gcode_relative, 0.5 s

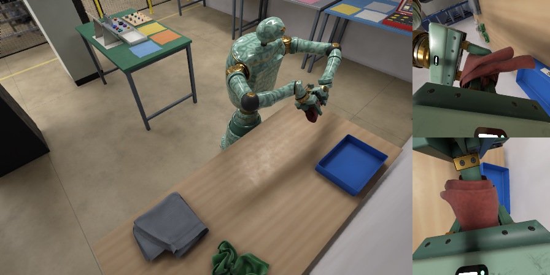R 526 -72 1053, 58 33 -75, 77 8 63, 54. L 510 -67 1075, 26 -94 -22, 49 32 -81, 5. Base. Camera 845 -1130 1975, -52 42 -75, 68 73 -6

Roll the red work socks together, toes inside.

T1 G91 G1 X-0.5 Y-0.1 Z-0.3 A-0.1 B0.0 C0.1 S43.9
T2 G91 G1 X-0.3 Y-0.1 Z-0.1 A0.2 B-0.2 C-0.2 S19.7
